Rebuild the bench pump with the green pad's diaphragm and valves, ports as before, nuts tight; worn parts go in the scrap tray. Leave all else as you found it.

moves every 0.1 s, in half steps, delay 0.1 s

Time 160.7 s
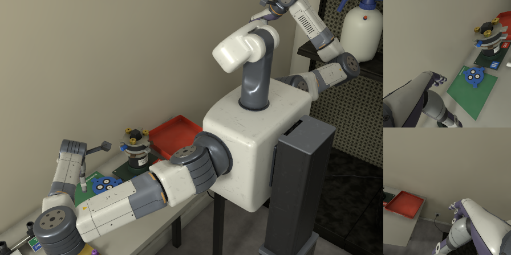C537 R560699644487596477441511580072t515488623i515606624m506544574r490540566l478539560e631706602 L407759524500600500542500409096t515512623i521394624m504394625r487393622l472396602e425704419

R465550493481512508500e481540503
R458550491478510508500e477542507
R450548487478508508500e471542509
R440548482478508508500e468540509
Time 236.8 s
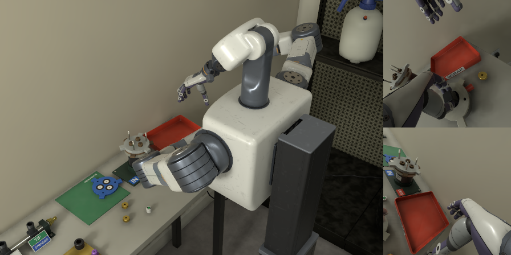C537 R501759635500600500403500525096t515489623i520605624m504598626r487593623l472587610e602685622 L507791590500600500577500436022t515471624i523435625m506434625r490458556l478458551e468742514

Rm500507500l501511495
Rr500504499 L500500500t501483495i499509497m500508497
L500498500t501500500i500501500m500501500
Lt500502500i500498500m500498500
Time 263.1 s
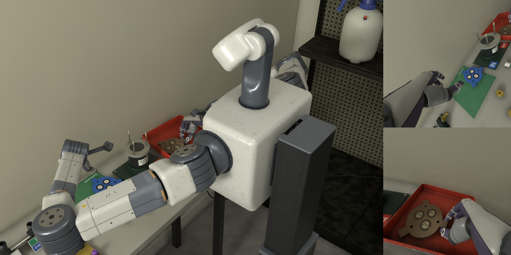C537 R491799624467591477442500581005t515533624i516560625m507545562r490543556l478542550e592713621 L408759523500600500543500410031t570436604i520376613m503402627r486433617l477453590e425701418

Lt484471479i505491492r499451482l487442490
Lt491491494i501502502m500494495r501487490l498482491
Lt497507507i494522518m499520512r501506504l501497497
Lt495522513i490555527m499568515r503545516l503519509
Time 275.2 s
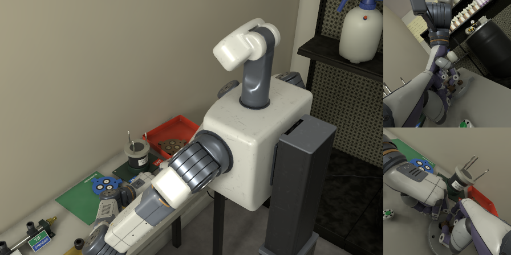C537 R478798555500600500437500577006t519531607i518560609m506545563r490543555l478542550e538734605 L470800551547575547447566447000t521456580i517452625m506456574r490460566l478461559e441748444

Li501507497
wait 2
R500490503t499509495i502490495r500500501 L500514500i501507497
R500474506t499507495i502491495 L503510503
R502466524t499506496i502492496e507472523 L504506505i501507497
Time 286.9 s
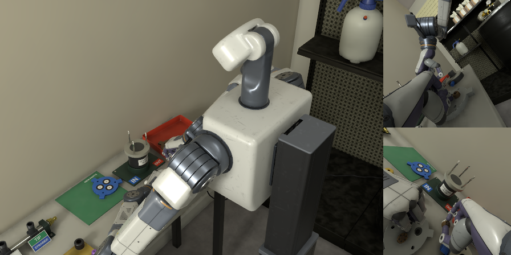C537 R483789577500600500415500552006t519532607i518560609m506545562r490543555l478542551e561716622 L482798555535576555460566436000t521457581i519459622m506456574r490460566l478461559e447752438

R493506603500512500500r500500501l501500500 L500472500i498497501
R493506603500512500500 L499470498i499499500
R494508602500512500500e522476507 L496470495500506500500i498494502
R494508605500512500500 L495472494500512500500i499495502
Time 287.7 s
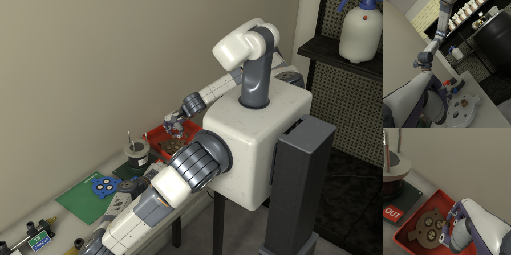C537 R480792622500600499425501567006t518531607i518560609m506545564r490543556l478542552e572708625 L481790553541576551452565442000t521456580i517452624m506456574r490460566l478461559e440746439

R497530558500506500500t499504497i501493496l501500500 L491512489500518500500
R497538534500504500500t499505497i502492496m500501499r500501499l501500499 L495508494500512500500i500501500
R499536511t499504497i502493496e486514496
R500528503t499503498i501494497 Li500501500
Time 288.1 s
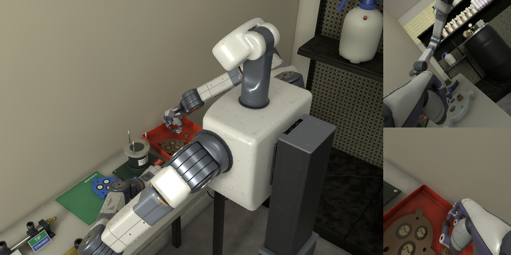C537 R479798635500600499428501570006t518531607i518560609m506545564r490543557l478542552e570710624 L479792550548576544444566449000t521456580i517452624m506456574r490460566l478461559e439746443

R500516500m500500501 L500500500i500499500
Rr500499501l500500501
hold
hold
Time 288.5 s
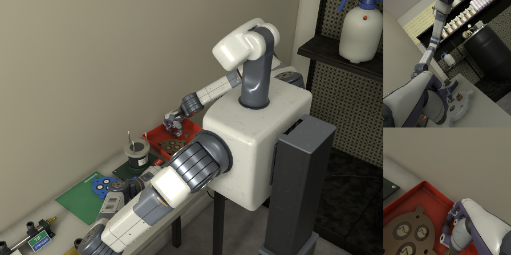C537 R479801636500600500429500570006t518532607i518560609m506545564r490543556l478542551e569711624 L479792550549576544444565449000t521456580i518454624m506456574r490460566l478461559e439746443

Rt499504497r499500499 Li500498501
Ri501492496m500500499l500500499
Rt500505497i502491496r500501499
Rt500506496i502491495
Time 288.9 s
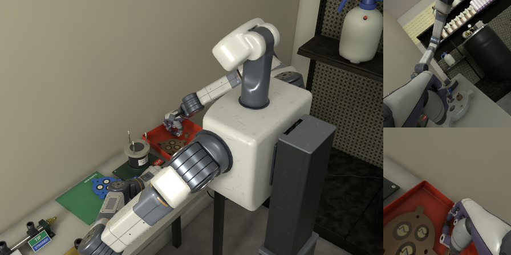C537 R479801636500600500429500570006t517532607i518560609m506545564r490542556l478542551e569711624 L479792550549576544444565449000t521456580i518453624m506456574r490460566l478461559e439746443

Rt500507496i502490495
hold
Rt500506497i501492496 L500502500
R500502500t500502499i501497499 L500514500500502500500
R500500500t500499500i500501500 L500526500500504500500
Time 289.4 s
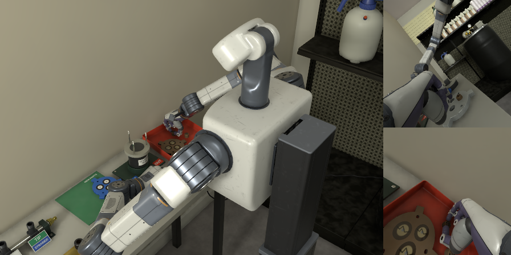C537 R479801636500600500429500570006t518532607i518560609m506545563r490543556l478542551e569711624 L479793550549576544444565449000t521456580i518452625m506456574r490460566l478461559e439746443

Rt500496500i500503500 L500526500500504500500
R500496500t500494501i500506500 L500520500
R500484500t500494500i499508499m500499505r500498503l501498502
R500470497t500498499i499505499m500500506r500499503l501497503 L500504500
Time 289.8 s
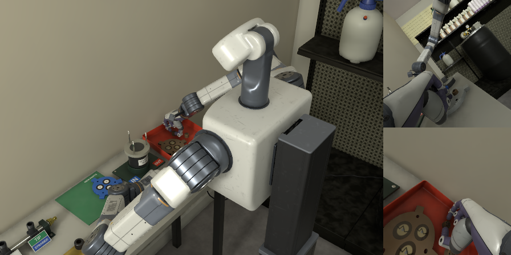C537 R479801636500600500429500570013t518527607i518565609m506545563r490543556l478542551e569711624 L479798550550576543443566451000t521456580i518452625m506456574r490460566l478461559e441748445

R501462486500502500500m500500506r500498507l501498506
R501458470m500500505
R503468445500504500500m500499505r500500504l500500503
R506478421500508500500r500500502l500500502e497500500
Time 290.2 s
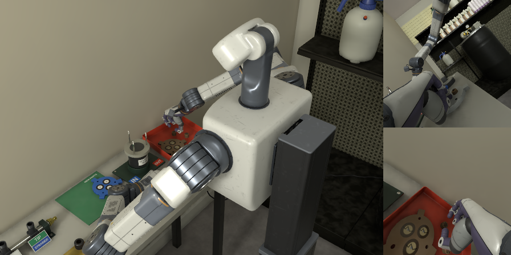C537 R480793631500600500430500571016t518526606i517568608m506544571r490541563l479539557e571708625 L479798550550576543443566451000t521456580i518452625m506456574r490460566l478461559e441749445

R509488406500508500500r500500502l500500502e487508498
R508494399500508500500e480516496
R509498396500508500500e472524492
R509496396500508500500e465526490
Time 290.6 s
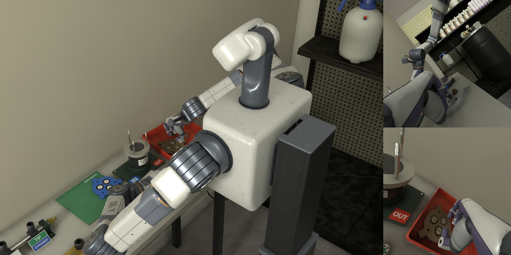C537 R481790611499600500434500575015t518526606i517568608m506544574r490541565l478539559e570710624 L479798550550576543443566451000t521456580i518452625m506456574r490460566l478461559e441749445

R509496396499508498500
R509496396499508498500
R509496396500508500500
R510498394502508499500e437540472
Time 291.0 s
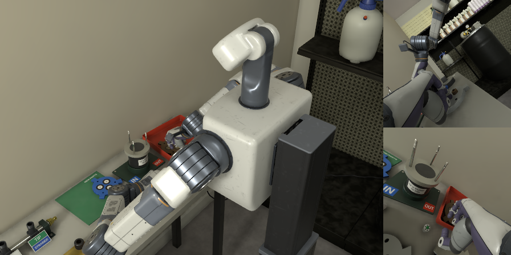C537 R483789588499600500439500579015t518526606i517568608m506544574r490541565l478539559e561716622 L479798550550576543443565451000t521456580i518452625m506456574r490460566l478461559e441748445

R510498394500510497500e429540466
R509496396499508498500
R510500400500508500500
R508508407500508500500
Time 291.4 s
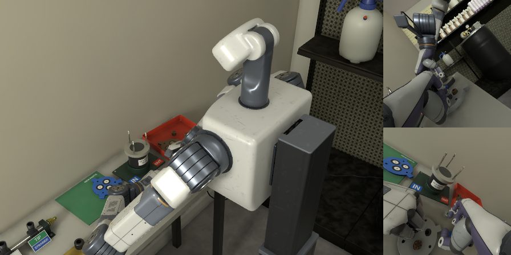C537 R485788566500600500444500583015t518526606i517568608m506544574r490541565l478539559e547726614 L479798550550576543443565451000t521456580i518452625m506456574r490460566l478461559e441749445

R506526432e461542454
R503544461499502498500e480530467
R503550485500502500500e496522483 L500500500
R500546497
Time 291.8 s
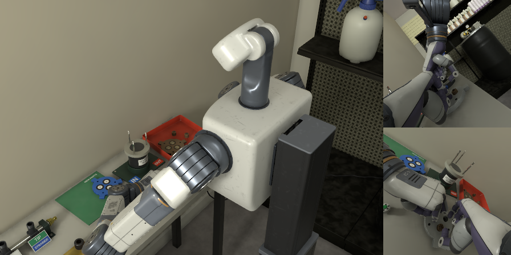C537 R487795553500600500447500585015t518526606i517568608m506544574r490541565l478539559e539735605 L479798550550576543443566451000t521456580i518452625m506456574r490460566l478461559e441748445

R500536500
R500526500
R500514500
hold
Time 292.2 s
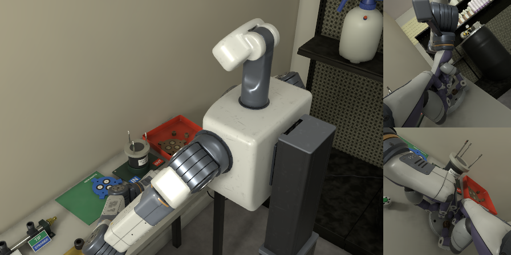C537 R487802553500600500447500585015t518526606i517568608m506544574r490541565l478539559e540738602 L479798550550576543443565451000t521456580i518452625m506456574r490460566l478461559e441749445

hold
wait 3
R500498500
hold
hold
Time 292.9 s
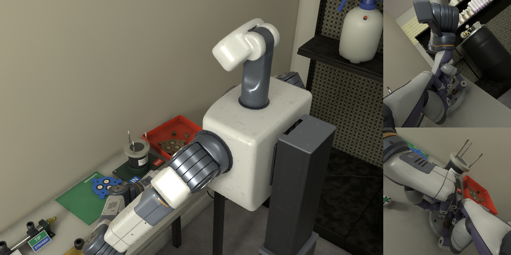C537 R487802553500600500447500585015t518526606i517568608m506544574r490541565l478539559e540739602 L479798550550576543443565451000t521456580i518452625m506456574r490460566l478461559e441749445

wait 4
R502500499t500505500i501495500 L499506498
R502500499500502500500 L500510497
R502500499i500495500 L500510497500502500500
Ri500495500 L500508497
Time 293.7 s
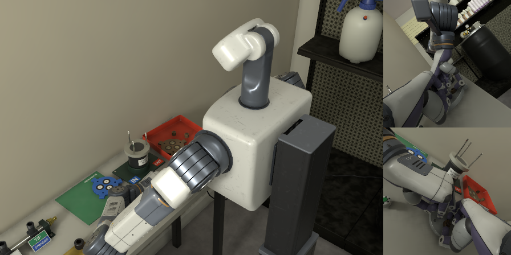C537 R487802553500600500448500585009t518530606i518564608m506544574r490541565l478539559e540739602 L479799550550576543443566451000t521456580i518452625m506456574r490460566l478461559e442749445

Rt500501500i500495500 L499506498500500500500i499500500e497498503
Rt500502500i501495500
Rt500502499i501496498 Li500502499
Rt501512494i502488492m500500498r500500498l501500498
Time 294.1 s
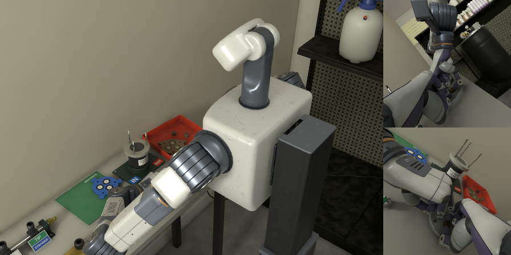C537 R487802553500600500448500585006t518531606i518560609m506544574r490541565l478539559e540739602 L479800549550575543443566451000t521456580i517451625m506456574r490460566l478461559e441749445

Rt502520488i504481486m500500497r500500497
Rt502520488m500500497l501501497 L499508498i500503499
R501500502t502516491i504484489m500500497r500500497 L497510497
R501498502t501511494i503488492m500500497r500500497l501500498 L497512497
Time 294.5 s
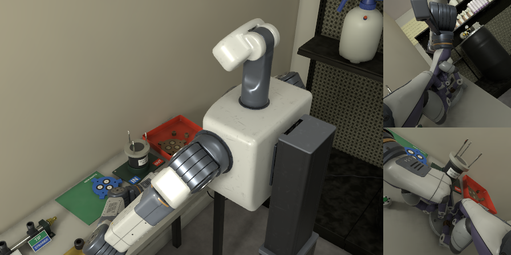C537 R487802553500600500448500585005t518532606i518561608m506544571r490541563l479540556e540739602 L479800549550575543443566451000t521456580i517449625m506456574r490460566l478461559e441749445

R501498502t500508495i502490494m500500497l500500498 L497514497i501505498
R501496502m500500497r500500497l500500498 L499514498i501507498
Rt500511493i501488492m500500497l500500498 L499514498i501510497
R501494502t501513492i503485491m500500497r500501497l500501498
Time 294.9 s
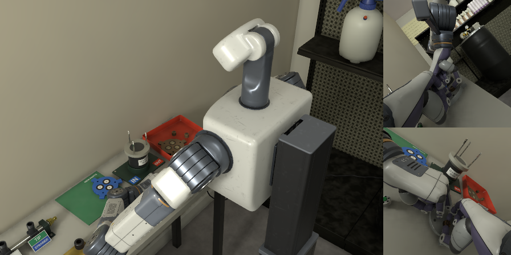C537 R487802553500600500448500585005t518532607i518561608m506544567r490541559l479540554e540739602 L479800549550575543443566452000t521456580i516446626m506456574r490460566l478461559e442749445

Ri503486491m500500497l500501498 Li501508497
R498492501r499501498 Li501509497
R498490501t501516490i504483489m500501498l500501499
R498490501t501518489i504481487r499501499
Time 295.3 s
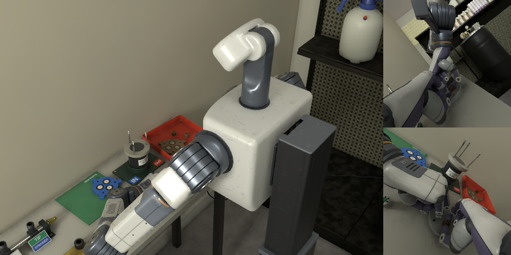C537 R488801553500600500448500585005t518532606i518561608m506544563r490542557l479541552e540739603 L479800549550575543443566452000t521456580i516446626m506456574r490460566l478461559e442749445

R498492501i504482488l500501499 Li502511497
R498492501t500513492i503486491m500501499r500501498l500501499
R498492501t500508495i502490494 Li502512496
Rr500501499 Li502514495
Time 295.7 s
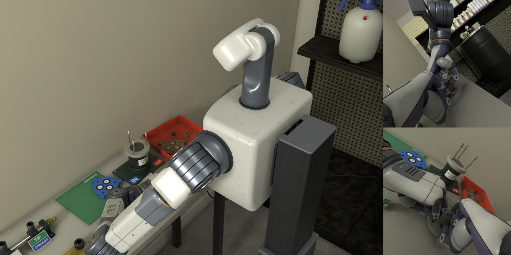C537 R487799553499600500448499585006t518532606i518561608m506545562r490543555l478542551e540738603 L479800549551575543443566452000t521456580i517448626m506456574r490460566l478461559e442749445

Rr500501500
R499500498 Li502513495
Li502513495
Li502513495
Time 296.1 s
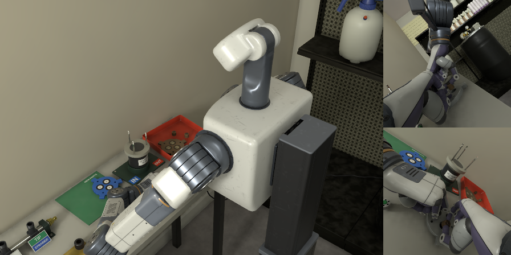C537 R488798553500600500448499585006t518532606i519561608m506546562r490543555l478542550e540738603 L479800549551575543443567452000t521456580i517451625m506456574r490460566l478461559e442749445

R498500501
hold
Li502510496
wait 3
Li501509496
hold
R498490504t500506496i501492495m500499501e495488507 L502516499i501508497
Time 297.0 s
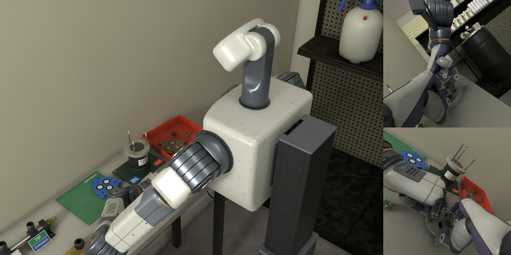C537 R487798553500600500448500585006t518532606i519561608m506546562r490543555l478542550e540738603 L479800549551575543443566452000t521456580i518453624m506456574r490460566l478461559e442749445

R498474507499498498500t500505497i501493496 L503512500i502510496
R498464525499494498500t499503497i500494496 L504508505
R499464551500488500500t499502498i500495497 L506502508i501508497
R499472577500482500500 L509500508
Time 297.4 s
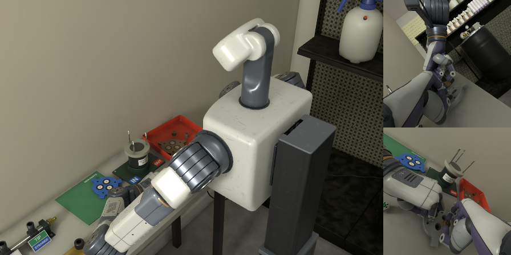C537 R487793555500600500446500584006t518532606i518561608m506545563r490543555l478542550e540734606 L479799550550575543443566451000t521456580i519455624m506456574r490460566l478461559e441749445

R502486595500476500500i501495498e570430564 L509496508i501506497
R501496604500474500500t500501499 L505490506i500503499
R500500605500474500500i501496498r500500501 L503480503i500501500
R501502607500474500500l500499501 L500472500
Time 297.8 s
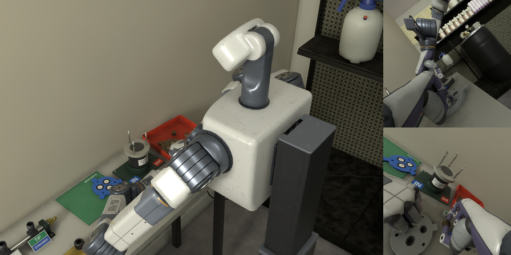C537 R487790574500600500433500575006t518532606i518561608m506545563r490543555l478542550e554721619 L480798551550576542443566451000t521456580i519460621m506456574r490460566l478461559e441749446

R501502607500474500500t500502498i501495497e581442528 L499468498i499497501
R501504607498474501500t500503498e568446518 L493464498497500503500i499495502
R500506605498474501500i501494497e560454512 L485460494494500508500
R501508607500474500500t500504497e551464507 L474460491489498515500i500498501
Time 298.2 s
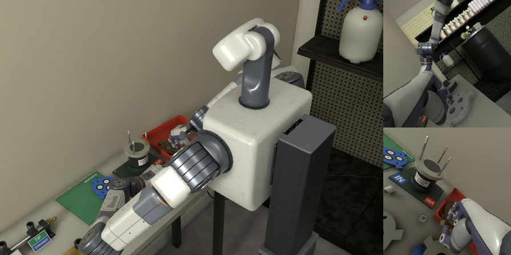C537 R488790597501600500420500560006t518532606i518561607m506545563r490543556l478541551e571708625 L480791551549576542442565450000t521456580i518455623m506456574r490460566l478461559e438745444

R500506605500474500500t500505497i501493497e535468504 L461464485483498520500i500499500
R500506605498474501500t500506497e520464504 L450468482478496524500
R501506607498474501500t500508496i502490496e507464505 L442470478477492525500
R500510599501474502500e487464506 L438472476477488525500i500501500e460422487
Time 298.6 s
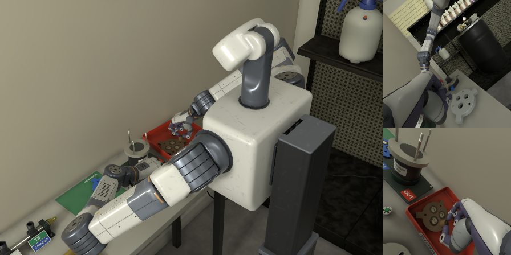C537 R488792620501600499410501543006t518532606i518561608m506545563r490543556l478541551e579700626 L472783548537587533435550442000t521456580i518453624m506456574r490460566l478461559e429733442

R500514592501476502500e470468505 L435472476477484522500e466422484
R498522572501482502500e466484503 L434472475477480519500i500501500
R499534548501490502500e469504500 L431472474479476518500i500499500
R499538524500494500500e477518498 L434472475482472516500
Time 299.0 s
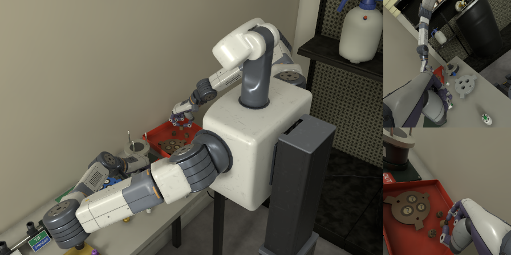C537 R488795640500600500404500528005t518532606i519560608m506545563r490543556l478541551e574694627 L457778542518596520436527428000t521456580i517453624m506456574r490460566l478461559e422717439

R499534508e487526498 L435472476482468513500
R500522500t500505497i500493497r500500499 L438474476484468509500
R502510499t500503498i500495498 L441476477487466506500i500498501
Rt500504498 L443478480490466503500
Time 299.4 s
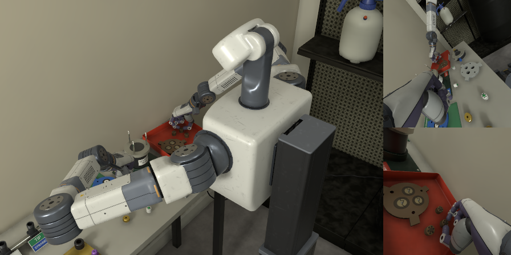C537 R487801643500600500403500525005t518532606i518560608m506545563r490543556l478541551e571698627 L442772536505599510452511413000t521456580i518454624m506456574r490460566l478461559e420706433

Rt500505497i501494497 L445480481490464503500
Rt500506497i501493497 L446480483491464502500i499499500
Rt501507496i502492496 L450482482494464502500
Rt501508496i502491496 L452482483496464501500
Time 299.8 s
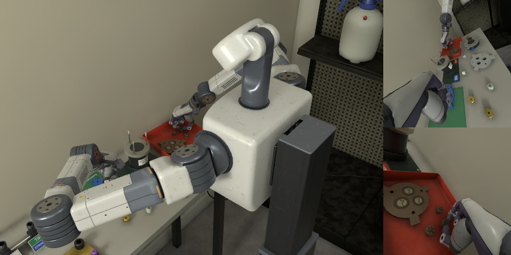C537 R487801643499600500403499525005t518532606i518560608m506545563r490543556l478541551e571698627 L430767531501600504477504403000t521456580i518453624m506456574r490460566l478461559e421702427

L455482483496464501500
L456484485497462500500
L459484485497462500500
L459484485498464501500
